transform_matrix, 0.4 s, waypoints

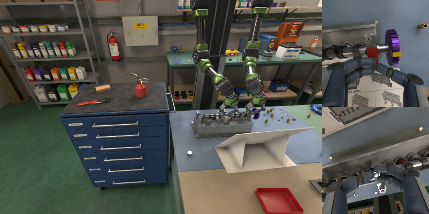R 536 -79 155, 0 -1 -100, -20 -98 1, 1, tips 0 -10 128, 12 6 129, -12 10 130. L 537 109 155, 0 -1 -100, 20 98 -1, 2, tips 0 9 128, 12 -12 130, -12 -9 130. Base. Camera 1364 -581 802, -83 4 -56, 6 100 -2
right matrix: 0.979 -0.203 0.000 0.536 -0.203 -0.979 -0.011 -0.079 0.002 0.011 -1.000 0.155; gripper: 0.001; thumb: 0.000 -0.010 0.128; index: 0.012 0.006 0.129; middle: -0.012 0.010 0.130
left matrix: -0.980 0.197 0.003 0.537 0.197 0.980 -0.006 0.109 -0.004 -0.005 -1.000 0.155; gripper: 0.002; thumb: 0.000 0.009 0.128; index: 0.012 -0.012 0.130; middle: -0.012 -0.009 0.130
base: 0.000 0.000 0.000

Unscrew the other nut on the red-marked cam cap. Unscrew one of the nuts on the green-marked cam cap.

right matrix: 0.645 0.764 0.000 0.531 0.764 -0.645 -0.002 -0.079 -0.001 0.001 -1.000 0.156; gripper: 0.000; thumb: 0.000 -0.004 0.124; index: 0.012 0.001 0.127; middle: -0.012 0.003 0.126
left matrix: -0.648 -0.762 0.002 0.533 -0.762 0.648 -0.005 0.108 0.002 -0.004 -1.000 0.155; gripper: 0.000; thumb: 0.000 0.002 0.124; index: 0.012 -0.004 0.127; middle: -0.012 -0.003 0.127
